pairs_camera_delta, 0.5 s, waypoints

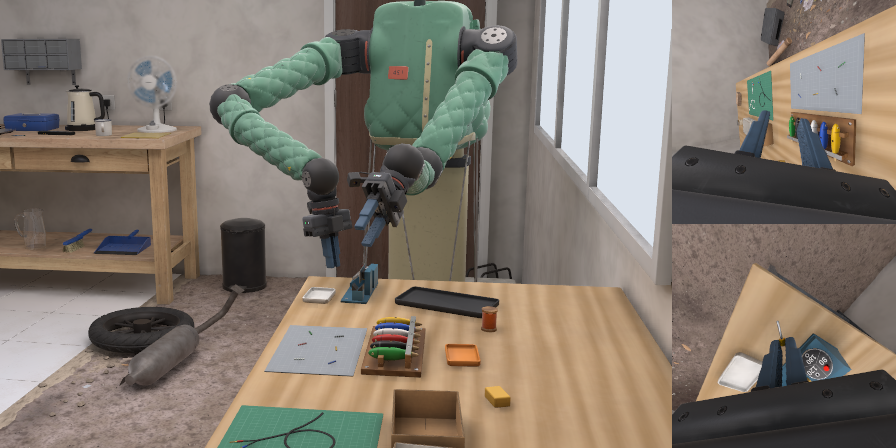R -7 92 1972, 14 98 12, 80 -18 57, 7. L 58 17 1634, -42 70 -58, 32 71 63, 36. Camera 585, 0 -97 -22

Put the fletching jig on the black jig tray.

R: position x=-6 y=-34 z=-57 rotation rx=-19.0 ry=+15.1 rz=-23.7 grip=-7 | L: position x=-19 y=+28 z=+105 rotation rx=+4.2 ry=+26.4 rz=-17.1
